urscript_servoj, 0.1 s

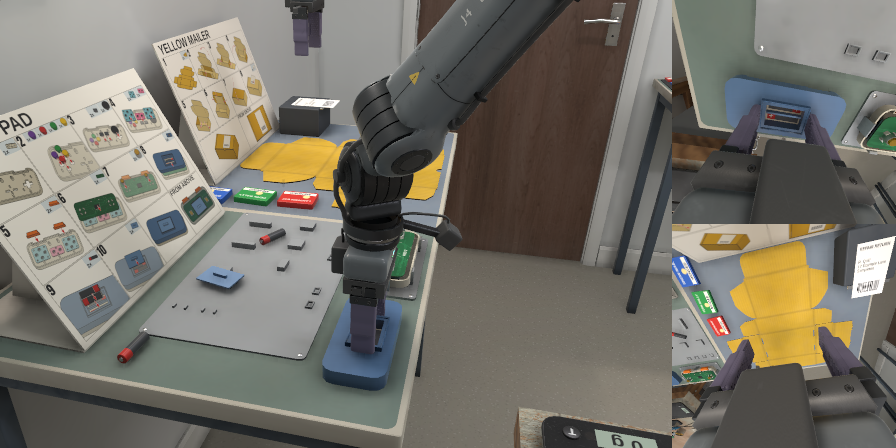R joints -9 -7 13 111 -25 -102 10, 370 -268 257, 0 0 -100, 0 -100 0, 94. L joints -35 41 -19 88 -23 -36 55, 107 381 30, 1 0 -100, 0 -100 0, 64. Torso joints 744. Base. Camera 9 964 470, 21 -87 -45, -97 -24 0
servoj([-0.1489, -0.1294, 0.2331, 1.9387, -0.4406, -1.7829, 0.1811]) # right
rq_move(0) # right
servoj([-0.6067, 0.7125, -0.3346, 1.5275, -0.4004, -0.6302, 0.9595]) # left
rq_move(81) # left
set_torso([0.744])
set_base([0.000, 0.000, 0.0000])

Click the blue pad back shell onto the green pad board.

servoj([-0.6165, 0.7195, -0.3272, 1.5444, -0.4067, -0.6360, 0.9681]) # left
rq_move(96) # left
